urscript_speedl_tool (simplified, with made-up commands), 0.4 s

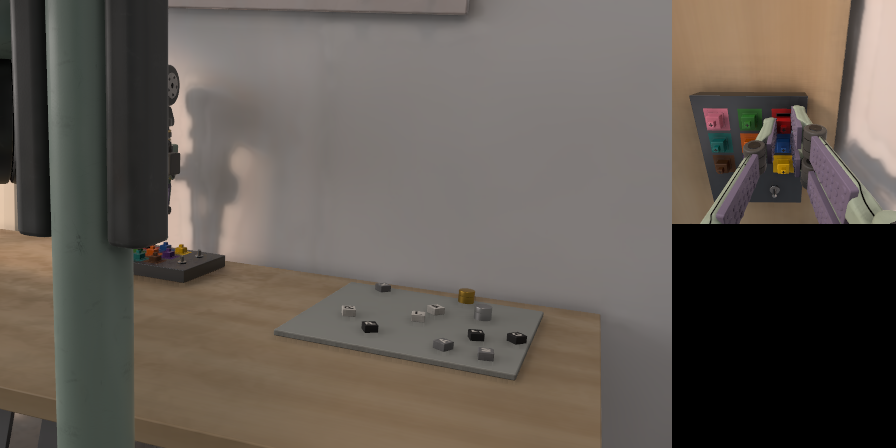R -302 254 1254, 0 100 0, 36 0 93, 14. Base. Camera 1027, 1 18 98, 100 -6 0

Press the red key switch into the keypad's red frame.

speedl(in_tool([0.001, 0.001, 0.015, 0.00, 0.00, 0.00]), a=5)
rq_move(255)
set_base([0.000, 0.000, 0.000])
